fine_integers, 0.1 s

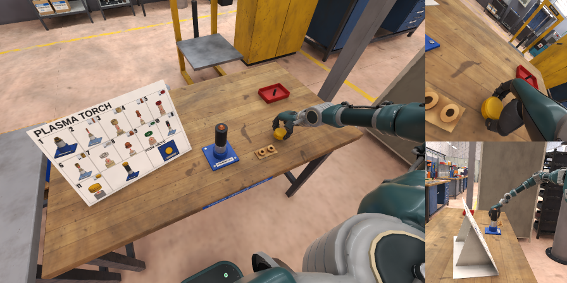R 483 -516 35, 0 0 -100, 100 -1 0, 44, tips 15 16 124, 24 75 126, 6 74 125, -9 41 58, -21 40 53. Base. Head -24 53. Camera 121 -37 661, 55 -24 -80, -40 -92 0
48344,-51619,3549,-22290,-22132,-1,4371,1501,1565,12429,2361,7489,12552,600,7382,12522,-936,4076,5768,-2121,4013,5264,0,0,0,-4132,9184

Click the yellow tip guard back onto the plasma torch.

48627,-47961,6669,-22283,-22123,-1,2908,1697,4265,11830,2204,6162,12311,592,6050,12126,-1036,4162,5594,-2118,4100,5084,8,-9,0,-4126,9175
